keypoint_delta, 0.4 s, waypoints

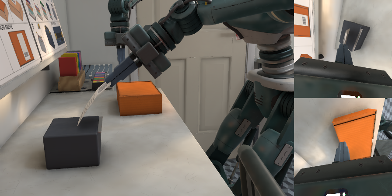R -96 166 1080, 2 99 -14, 99 0 12, 0. L -80 128 641, -78 61 -8, 61 79 7, 0. Base. Camera 302, -1 26 97, 100 3 0

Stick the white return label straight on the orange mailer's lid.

R500500500 L500500502497496503503503503 B500500500
